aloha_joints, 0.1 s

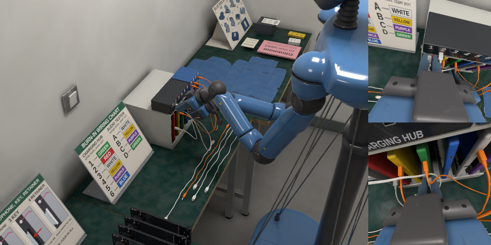R joints -21 8 98 -18 -59 23, 630 -74 116, 77 0 -64, 0 -100 0, 11. L joints -25 17 109 -19 -80 20, 630 40 238, 77 0 -64, 0 -100 0, 12. Torso joints 677. Base. Camera -48 1467 1395, 33 -71 -62, -91 -41 -1
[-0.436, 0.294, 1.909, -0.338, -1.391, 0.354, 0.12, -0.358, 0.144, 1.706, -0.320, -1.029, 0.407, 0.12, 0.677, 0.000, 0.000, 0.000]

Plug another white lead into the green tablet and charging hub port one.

[-0.429, 0.310, 1.883, -0.334, -1.380, 0.352, 0.00, -0.348, 0.162, 1.684, -0.312, -1.023, 0.398, 0.00, 0.677, 0.000, 0.000, 0.000]
